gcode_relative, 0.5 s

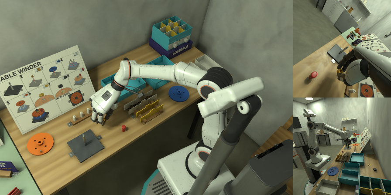R 449 352 846, 11 8 -99, -30 95 5, 12, tips 21 49 177, 35 82 178, 9 82 178, -14 59 80, -31 59 73. Base. Camera -264 582 1913, 54 -35 -77, -47 -88 7

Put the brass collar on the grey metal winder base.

G91 G1 X-43.8 Y82.4 Z64.3 A-0.4 B1.1 C0.9 S0.0
M100 (thumb) 1.3 7.2 -3.3
M100 (index) -0.7 -3.3 -1.6
M100 (middle) -0.6 -2.9 -1.2
M100 (ring) -0.2 1.6 -1.0
